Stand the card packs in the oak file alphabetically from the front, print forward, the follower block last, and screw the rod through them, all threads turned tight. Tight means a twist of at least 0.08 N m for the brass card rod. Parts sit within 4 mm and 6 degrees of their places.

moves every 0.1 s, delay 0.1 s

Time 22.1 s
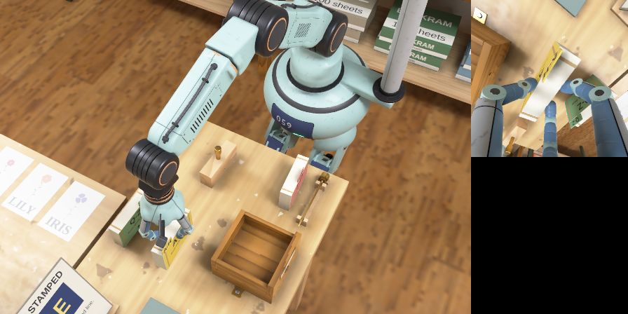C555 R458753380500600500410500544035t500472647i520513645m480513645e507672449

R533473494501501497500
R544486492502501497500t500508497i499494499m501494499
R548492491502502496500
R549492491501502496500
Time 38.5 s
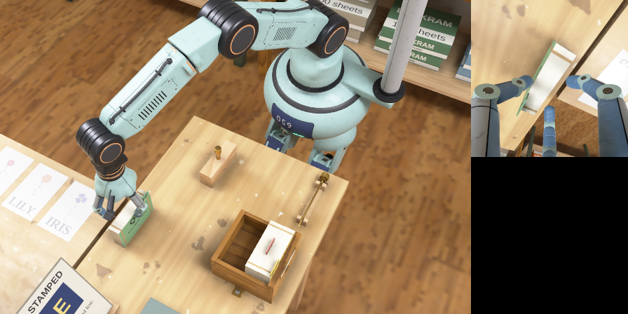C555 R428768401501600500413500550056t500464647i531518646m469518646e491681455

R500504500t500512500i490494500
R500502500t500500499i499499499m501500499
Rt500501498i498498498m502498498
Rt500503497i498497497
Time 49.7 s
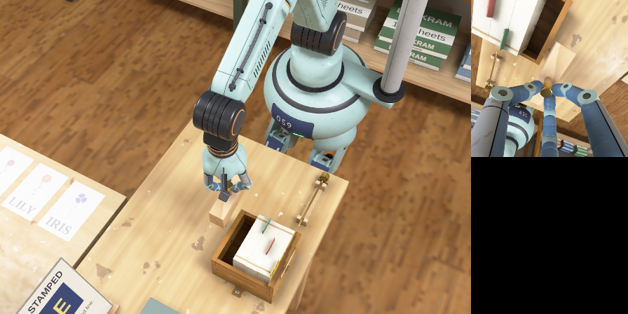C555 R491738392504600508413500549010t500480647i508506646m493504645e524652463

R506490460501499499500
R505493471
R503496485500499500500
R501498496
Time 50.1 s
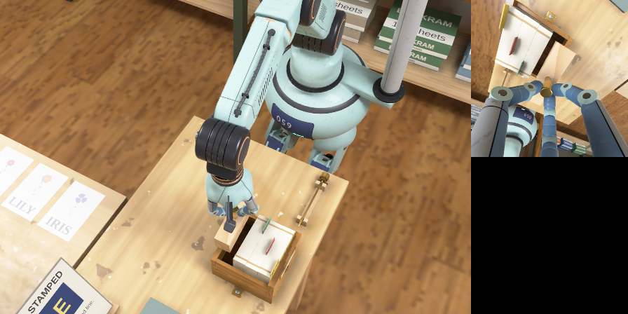C555 R493735379505599510412500548010t500480646i509506646m493504645e523660453

hold
Ri486485489
R500501500499500499500
R500506501498501497500
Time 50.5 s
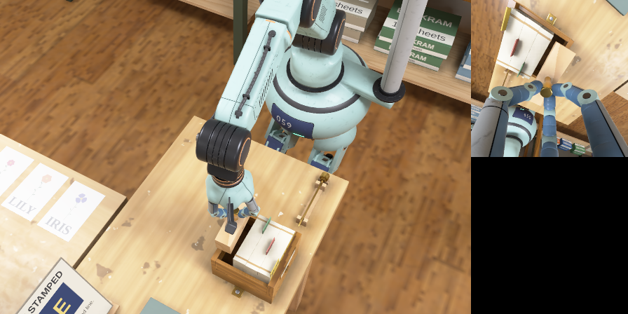C555 R493735379505599509412500548010t500480647i509506646m493504645e523660453

R500510502496502496500
R501512501i487485489m513490491
R503512500499500499500
R504514499
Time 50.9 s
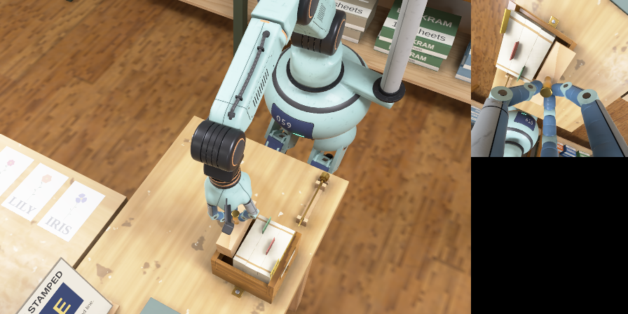C555 R493740380509599505413505549010t500480647i509506646m493504645e522659454

R503515498
R501513499
R499510498
R499506497
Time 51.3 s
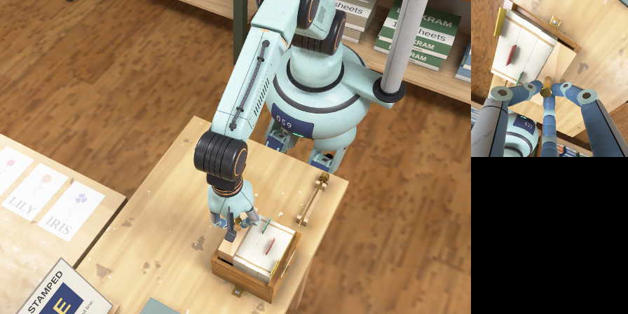C555 R494746379509599505413506549010t500480647i509505646m493504645e522660452

R498504496
R499506498499501500500t500517491m512490491
R500509501499501501500
R501511504497501502500
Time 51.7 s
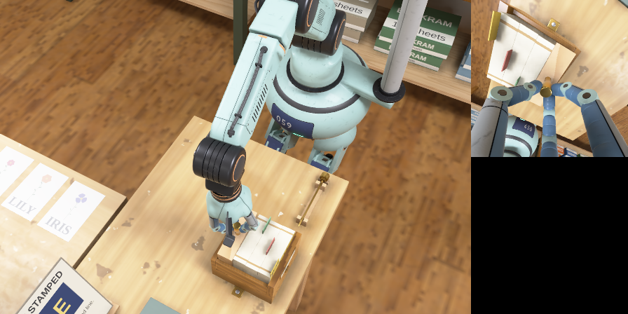C555 R493749378509599505413506549010t500480647i509505646m493504645e521662451

R502512507494501503500
R502512507494500503500i488485490m511491492
R502512506495500503500
R501509503
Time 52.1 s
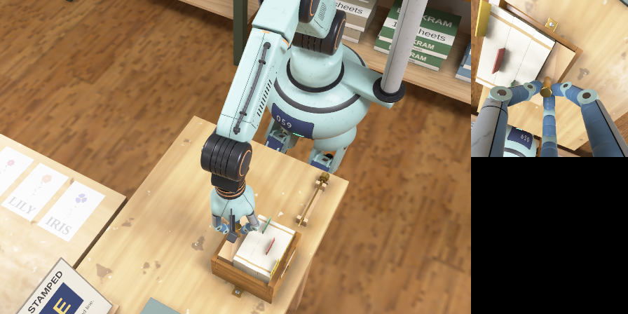C555 R494755380504600497413506550010t500480646i509505646m493504645e523658455

R501506501t500513494i491488493m509493494
Rt500505498i497496498m503498498
Rt500499500i501501500m499501500
Rt500497500i503502500m497502500
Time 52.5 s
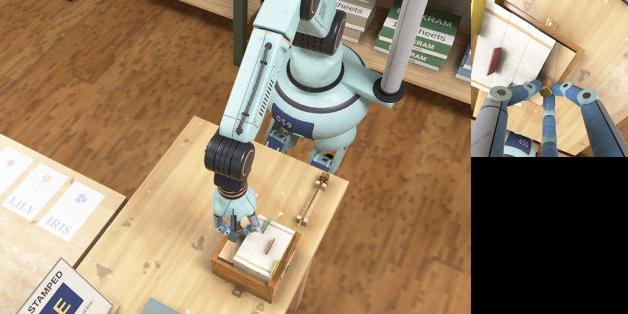C555 R494756380504600496413506550012t500478647i510506646m492504646e523658455

Rt500496500i504502500m496503500
Rt500494499i511506500m488507500
Rt500496500i509505501m490506501
Rt500501500
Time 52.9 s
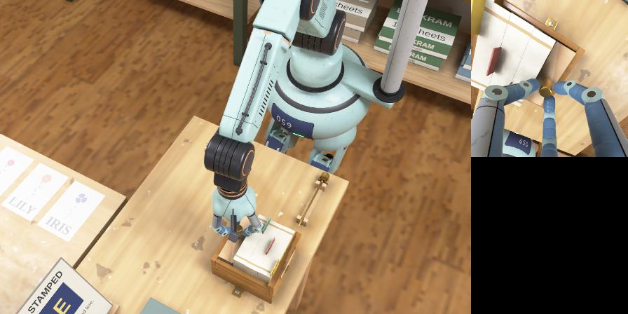C555 R494757380504600496413506550025t500473646i516509646m486508645e523658455

Rt500504500
hold
hold
hold
R500494500t500499500i502501500m498502500
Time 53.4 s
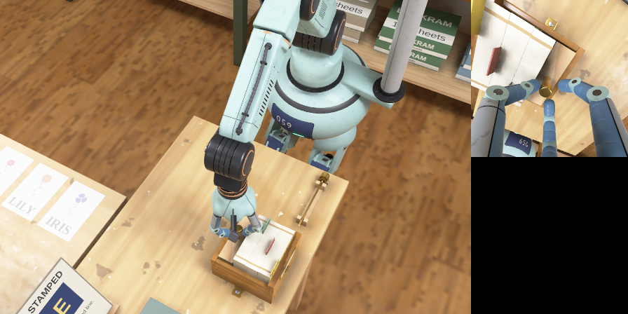C555 R494756380504600496413506550030t500476646i520512647m481511646e523658455

R500486500t500497500i503502500m496502500
R500479500
R500476500
R500479500i501500500
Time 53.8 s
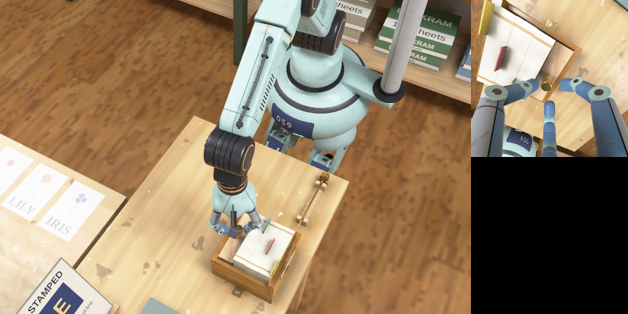C555 R494751380504600496413506550036t500474646i522513647m478513646e524656457

R500484499
R500491500
hold
hold
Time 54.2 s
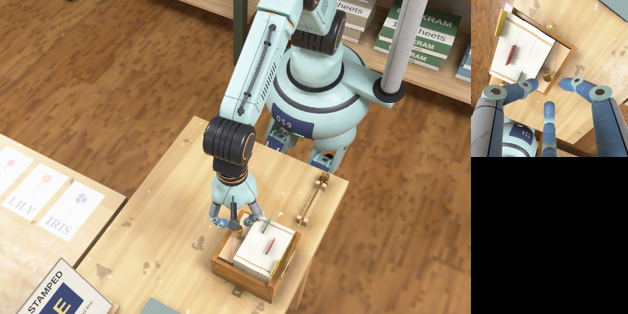C555 R494744380504600496413505550037t500473646i523513647m477513646e525655459

hold
B499501500
B498504499
B496508497
B494513495
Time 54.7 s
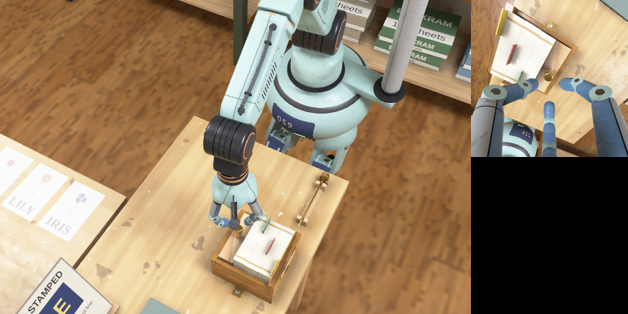C555 R495744381504600496414506550037t500473646i523513647m477513646e527655459

B493517494
B491520493
B489524492
R500500500 B488527491
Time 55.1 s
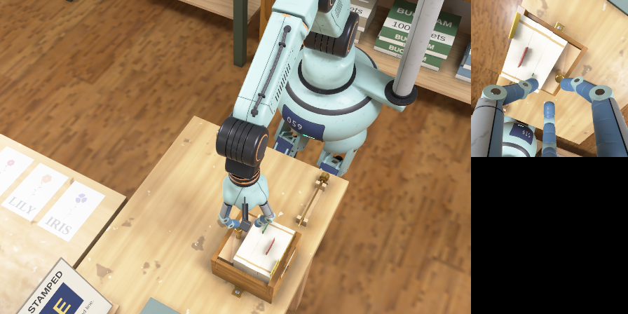C555 R502744380504600496415506552037t500473646i523513647m477513646e535655457

B487530490
B486532489
B485535488
B484537488
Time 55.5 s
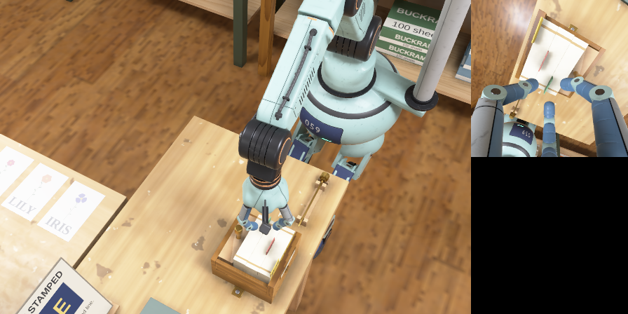C555 R511744378504600496416506554037t500473646i523513647m477513646e544655455

B484537488
B483537487
B483538487
B484537487
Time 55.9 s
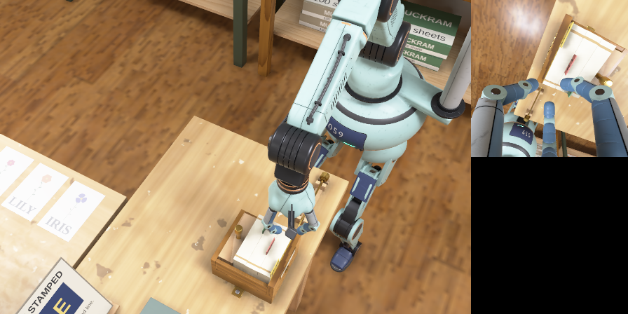C555 R526744375504600496419506558037t500473646i523513647m477513646e564655450

B484536488
B485535488
B486534488
B486531489
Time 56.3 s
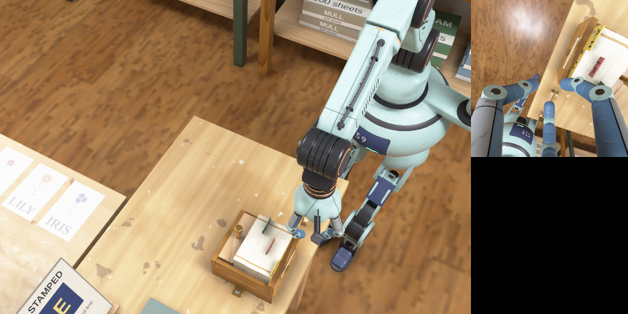C555 R536744372503600495421506560037t500473646i523513647m477513646e575655447

B487528491
B489525492
B491522493
B492518494
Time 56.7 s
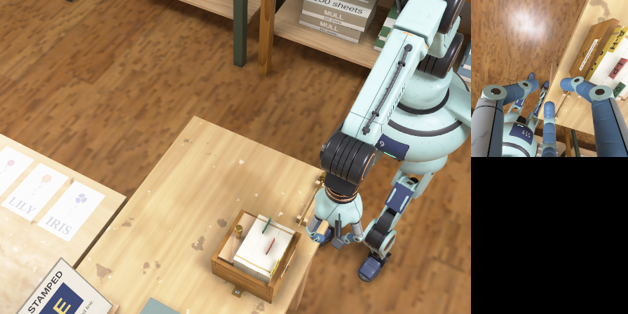C555 R545744370503600495422505563037t500473646i523513647m477513646e587655443

B494514495
B495509496
B497505498
B500502503
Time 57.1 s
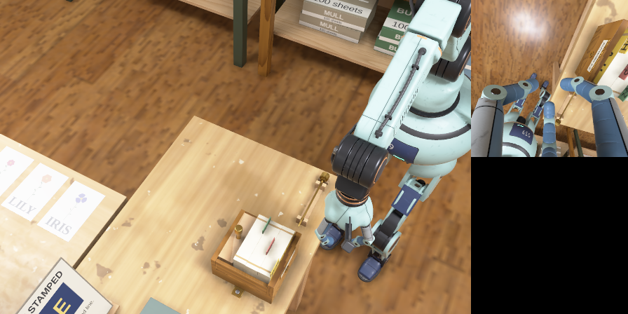C555 R549744369503600495423505564037t500473646i523513647m477513646e592655441

B502502516
B504503533
B505504547
B505505550
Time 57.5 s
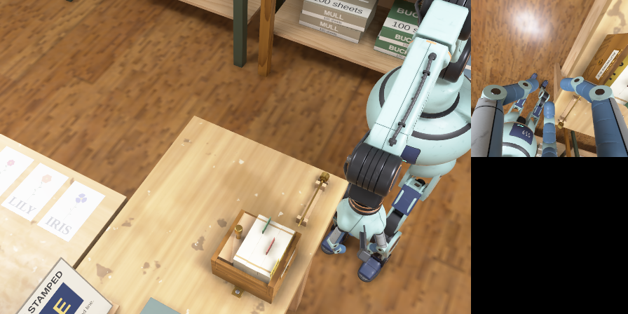C555 R559744361504600496418505557037t500473646i523513647m477513646e596655436

B504504543
B503502526
hold
hold
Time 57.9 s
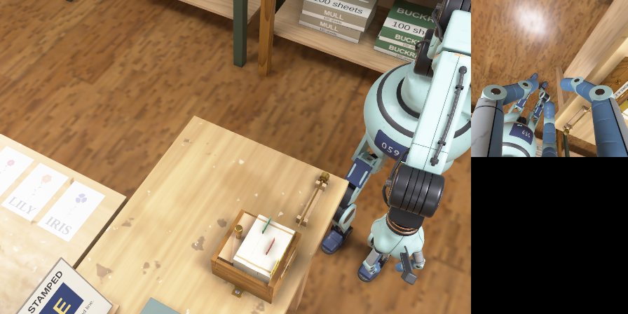C555 R570744354504600496413505549037t500473646i523513647m477513646e600655433

hold
hold
hold
R497505513500493499500
R494511527500485499500
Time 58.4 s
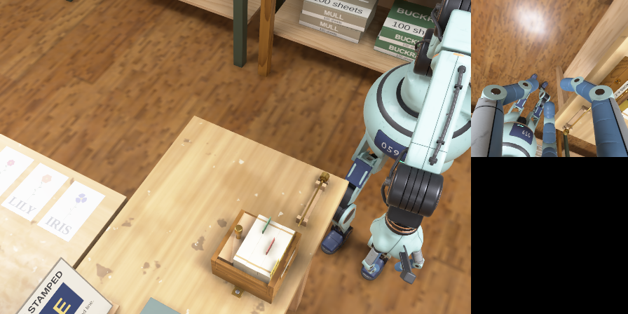C555 R570744355504600496413506548037t500473646i523513647m477513646e600654434

R491513535500480499500
R491514539501478499500
R491516540501477498500
R491516539501477498500
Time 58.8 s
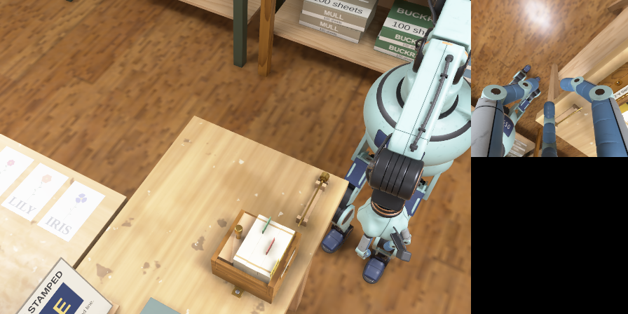C555 R566750371507600498402507519037t500473646i523513647m477513646e599650441

R490515539501478499500
R491516540501478499500
R491516540501477498500
R491516540501477498500
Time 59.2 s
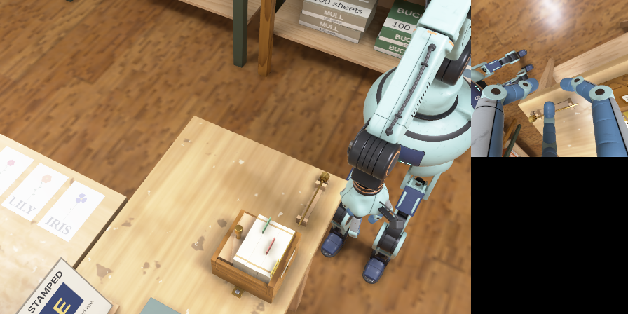C555 R562758388509600502402510486037t500473646i523513647m477513646e598647447

R491515539501477499500
R491515540501477499500
R491515540502477499500
R490516540501477499500
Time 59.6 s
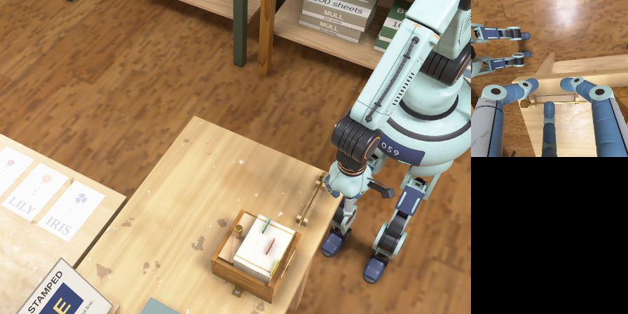C555 R559764404510599506411512457037t500473646i523513647m477513646e597646450

R491516539501477498500
R491515539501478498500
R492514535501480499500
R494511529501483500500
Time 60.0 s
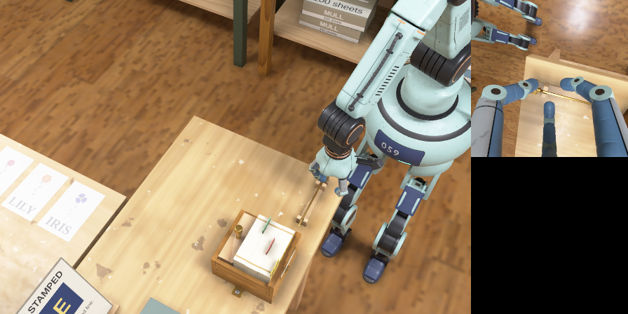C555 R555771421510599510431515429037t500473646i523513647m477513646e594646454

R497506517501490500500
R499502506
hold
hold
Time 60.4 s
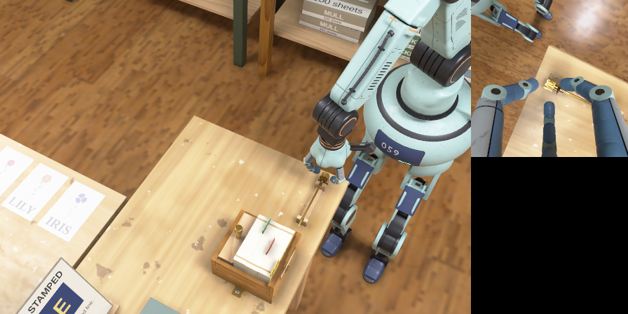C555 R553774430509599513444515419037t500473646i523513647m477513646e593646455

R498504500
R496510500
R496515500
R497516500
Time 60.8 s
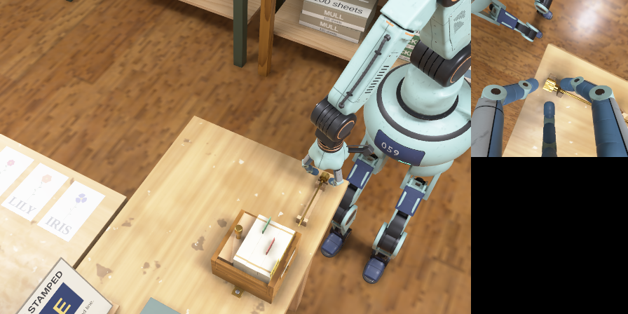C555 R552778430509599513443516419037t500473646i523513647m477513646e590648453

R499513500
R499508500t500505500i495497500m504498500
R500505500t500509500i499500499
R500504500t500504500i499500499
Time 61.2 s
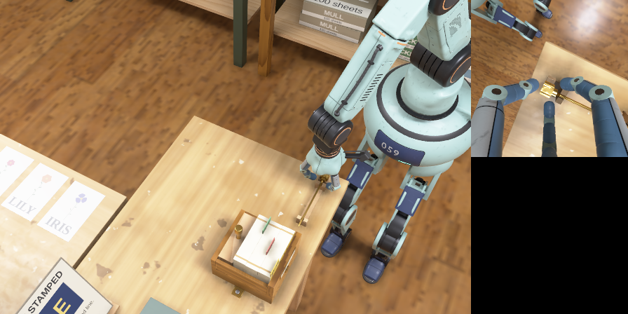C555 R552782430509599513443516419032t500477646i523512647m479512646e588650451

Rt500504500i500501499m504498500
Rt500499500m504498500
Ri500501500m504498500
Rt500502499i496499499m502499499
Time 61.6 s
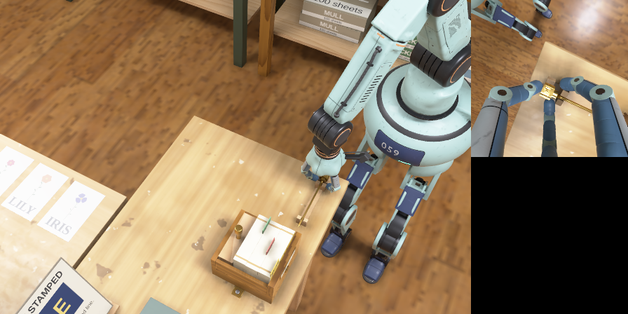C555 R552782430509599513443516419029t500479646i524512646m483510646e587650451

Rt500509497i488495496m509495495
Rt500515493i480490491m516491490
Rt500512495i482491492m514492492
Rt500511494i485495493m514491491
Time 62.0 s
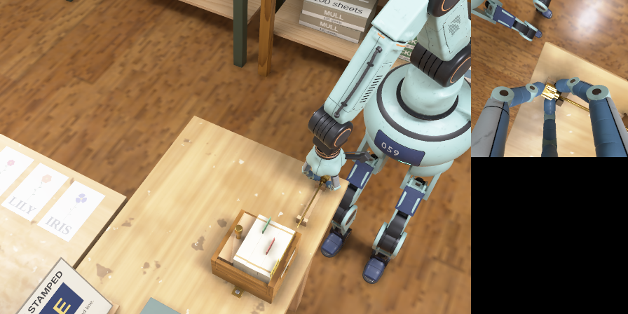C555 R552782430509599513443516419018t500484645i518508644m487508644e587650451

Rt500512494i484495492m516490490
Rt500514492i481494490m518489488
R499499500
R499493500
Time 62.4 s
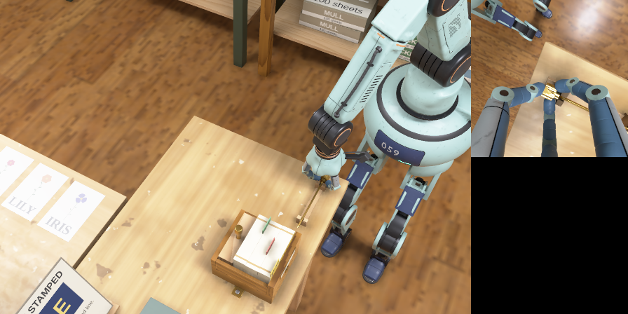C555 R552782430509599513443516419017t500485644i518507644m487507644e587650451

R501485499500501500500m517489489
R506479495500504500500
R514477489500507500500t500508497i488497495m511492494
R524481482500513500500t500507497
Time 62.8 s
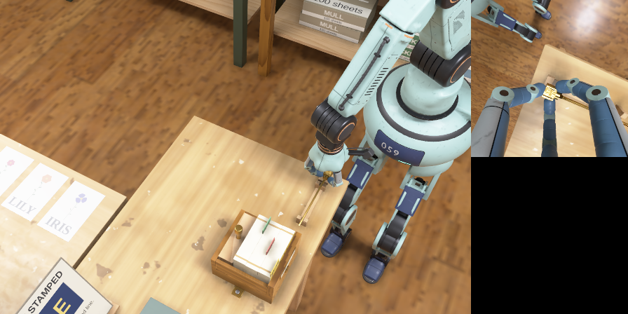C555 R555774427509599512439515422017t500485644i518509644m487508644e593646454

R531488475500517500500t500509496i486496494m513491492
R534494470500519500500t500511495i483494492m516490490
R534497466500521500500t500513493i481492490m519489488
R532499461500524501500
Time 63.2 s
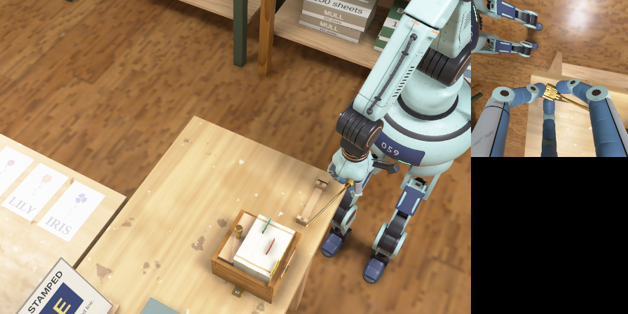C555 R567771417511599510422515439017t500486644i517510645m486507644e599644454

R529501456499525501500
R523502452499526500500
R516502451499526500500
R508503449499526500500
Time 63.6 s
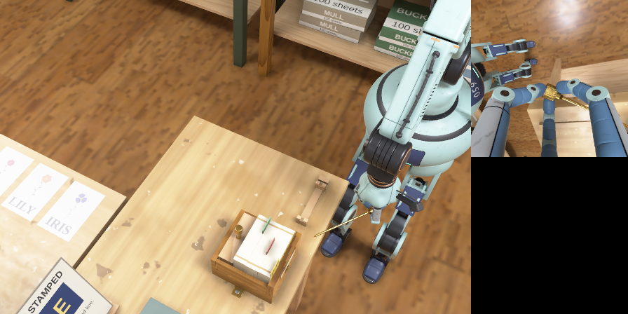C555 R578771397512599505405513473017t500486644i517510645m486507644e601646447

R501504448499526501500
R495504447499526501500
R489504446498526501500
R483505446499526501500
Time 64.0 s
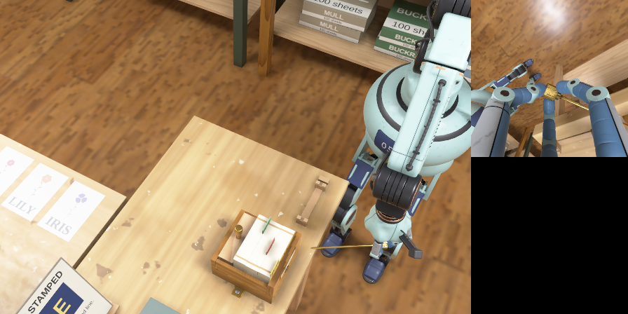C555 R577772371512599499402512516017t500486644i517510645m486507644e598655433

R480505447499526501500
R477505449499525501500
R476504453499523501500t499511494m519490488
R479503463499519501500
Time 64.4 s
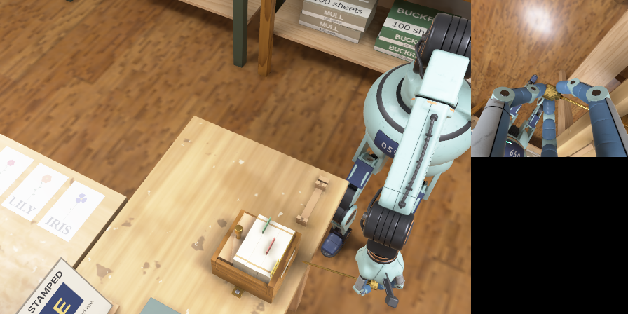C555 R568774349510599495414511551017t500486644i517510645m487507644e593668420

R484503474499514501500
R490502486
R496501496499502501500
hold
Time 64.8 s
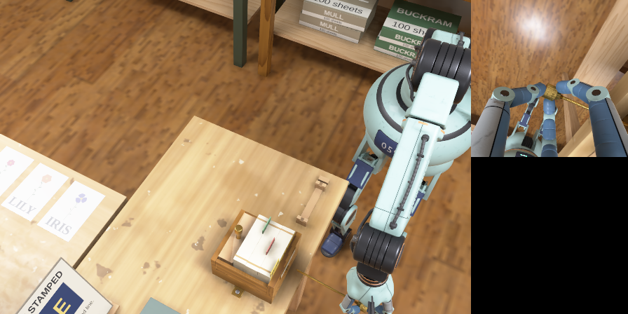C555 R563775342508599494422510561017t500486644i517510645m487507644e591674417

hold
R498499501500498501500
R495499502500496502500
R494499503501495502500
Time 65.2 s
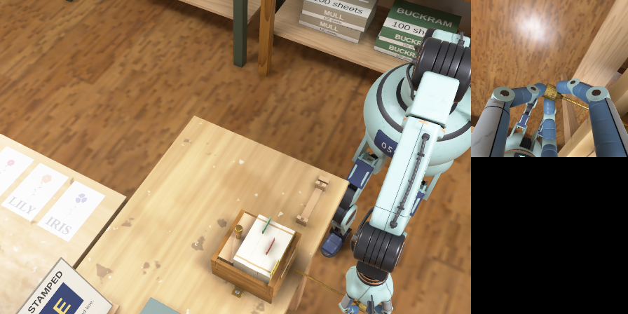C555 R562775343507600493420510560017t500486644i517510645m487507644e591673417

R495500503501496501500
R497500502501498501500
hold
Rt499511494i481492489m520490487
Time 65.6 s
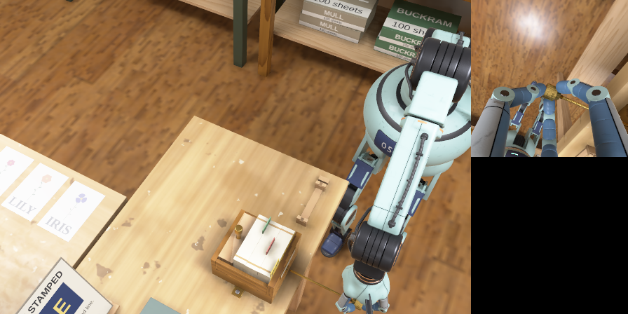C555 R561775344506600495417507556017t500486644i517510645m487507644e591674417

Rt499511494
Rt499511494
R497501502t499511494
R494501503t499511495
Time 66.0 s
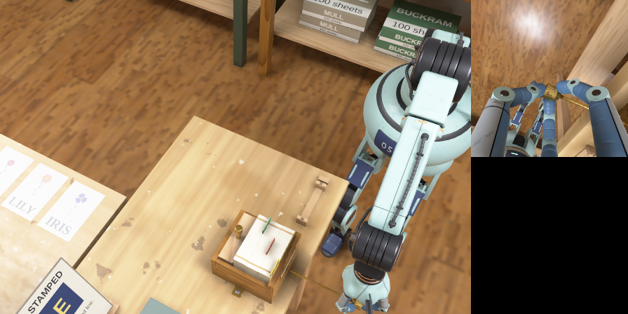C555 R560775344506600495417507556017t500486644i517510645m487507644e591674417

R495500502t499511495
R498500501t499511495
Rt499511494
Rt499511494m520490487
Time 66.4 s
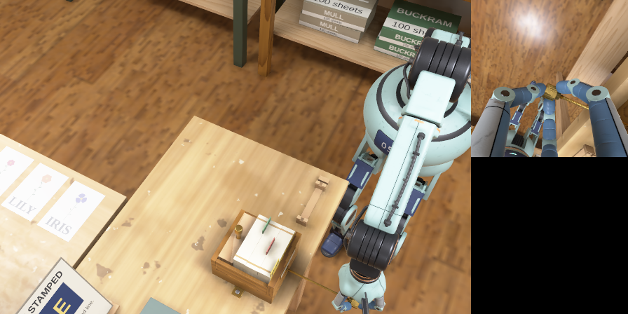C555 R559775345506600495417507556017t500486644i517510645m487507644e590674417

R499499500t498511494i481492490
R497499502499500499500t498511495
R494499504t498511495
R490499506499500499500t498511494m521489486
R487499507t498511494
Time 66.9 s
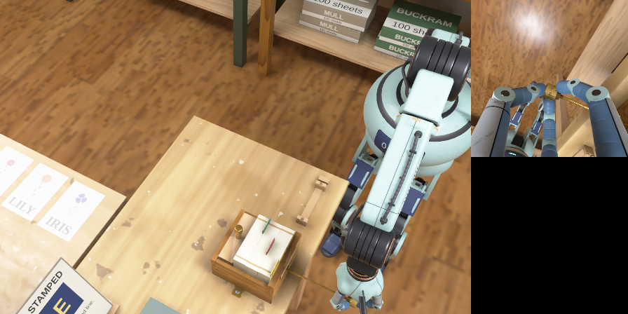C555 R558775345506600494418509556017t500486644i517510645m487507644e589673418

R484499509t498511494
R483499510t498510494
R482500510t498510494
R482500509t498510494
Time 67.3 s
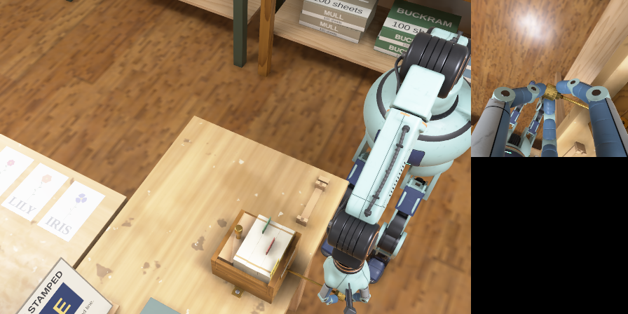C555 R550774350507600494418510556017t500486644i517510645m487507644e585673420

R481500510t498511495i481493490
R481500510t498511495
R482500510t498511495
R483500510t498511494m521490486
